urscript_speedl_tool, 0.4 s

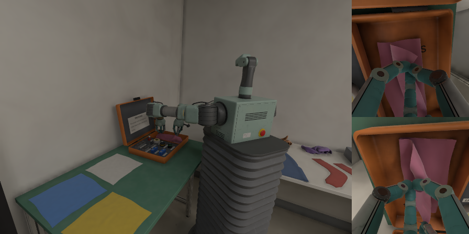R 30 540 1311, -10 98 15, -86 -1 -51, 0, tips 0 -5 148, 9 6 147, -6 4 148. L -115 537 1348, 2 94 35, 2 -35 94, 0, tips 0 4 147, 8 -3 148, -7 -4 149. Base. Camera 622, 1 28 96, 100 -4 0

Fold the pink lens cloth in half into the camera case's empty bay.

speedl(in_tool([-0.007, -0.025, 0.014, 0.09, -0.09, -0.06]), a=5) # right
rq_move(250) # right
set_thumb([0.000, 0.000, 0.000]) # right
set_index([0.000, 0.000, 0.000]) # right
set_middle([0.000, 0.000, 0.000]) # right
speedl(in_tool([-0.014, 0.011, 0.016, -0.13, 0.00, 0.02]), a=5) # left
rq_move(243) # left
set_thumb([0.000, 0.000, 0.000]) # left
set_index([0.000, 0.000, 0.000]) # left
set_middle([0.000, 0.000, 0.000]) # left
set_base([0.000, 0.000, 0.000])
